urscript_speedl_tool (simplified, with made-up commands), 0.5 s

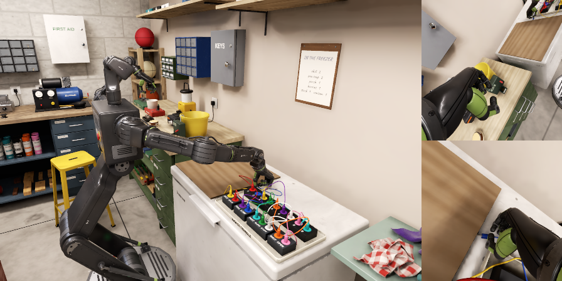R 242 680 1180, -18 98 2, 84 15 52, 0, tips 19 37 106, 19 57 108, 6 43 74, -10 40 66, -21 39 59. L -395 314 1712, -1 100 1, -100 -1 1, 11, tips 18 -28 106, 17 -66 108, 6 -43 74, -10 -40 66, -21 -39 59. Base. Camera 686, 0 34 94, 100 0 0

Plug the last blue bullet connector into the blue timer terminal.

right: speedl(in_tool([-0.016, 0.037, -0.007, 0.00, 0.00, 0.00]), a=5)
right: rq_move(255)
right: set_thumb([-0.003, 0.001, 0.000])
right: set_index([0.000, 0.000, 0.000])
right: set_middle([0.000, 0.000, 0.000])
right: set_ring([0.000, 0.000, 0.000])
right: set_little([0.000, 0.000, 0.000])
left: speedl(in_tool([0.001, -0.002, 0.000, 0.00, 0.00, 0.00]), a=5)
left: rq_move(224)
left: set_thumb([0.000, 0.000, 0.000])
left: set_index([0.000, 0.000, 0.000])
left: set_middle([0.000, 0.000, 0.000])
left: set_ring([0.000, 0.000, 0.000])
left: set_little([0.000, 0.000, 0.000])
set_base([0.000, 0.000, 0.000])
